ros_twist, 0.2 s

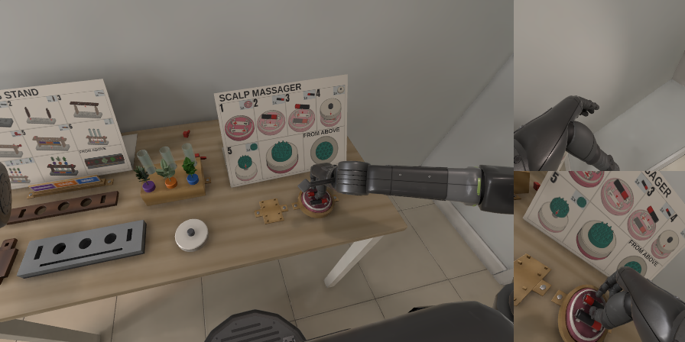R 438 -285 46, -1 -2 -100, 100 -4 -1, 10, tips 15 30 125, 15 65 126, 7 45 63, -10 42 56, -22 41 51. L 525 34 679, -22 -97 6, -98 22 -5, 96, tips 15 12 123, 21 -106 124, 4 -106 125, -13 -107 122, -28 -104 102. Base. Head -12 51. Camera 71 -18 661, 61 -14 -78, -22 -98 0

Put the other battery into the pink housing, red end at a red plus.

right_twist: {linear: {x: -0.017, y: 0.125, z: 0.061}, angular: {x: 0.22, y: 0.05, z: 0.12}}
right_gripper: {position: 0.019}
right_thumb: {thumb_x: 0.000, thumb_y: -0.020, thumb_z: 0.000}
right_index: {index_x: -0.001, index_y: 0.011, index_z: 0.000}
right_middle: {middle_x: 0.000, middle_y: -0.005, middle_z: 0.027}
right_ring: {ring_x: 0.000, ring_y: -0.006, ring_z: 0.026}
right_little: {little_x: 0.005, little_y: -0.006, little_z: 0.021}
left_twist: {linear: {x: -0.002, y: -0.002, z: 0.001}, angular: {x: 0.00, y: 0.00, z: 0.00}}
left_gripper: {position: 0.096}
left_thumb: {thumb_x: 0.000, thumb_y: 0.000, thumb_z: 0.000}
left_index: {index_x: 0.000, index_y: 0.000, index_z: 0.000}
left_middle: {middle_x: 0.000, middle_y: 0.000, middle_z: 0.000}
left_ring: {ring_x: 0.000, ring_y: 0.000, ring_z: 0.000}
left_little: {little_x: 0.000, little_y: 0.000, little_z: 0.000}
cmd_vel: {linear: {x: 0.000, y: 0.000}, angular: {z: 0.00}}
head: {pan: 0.00, tilt: 0.00}
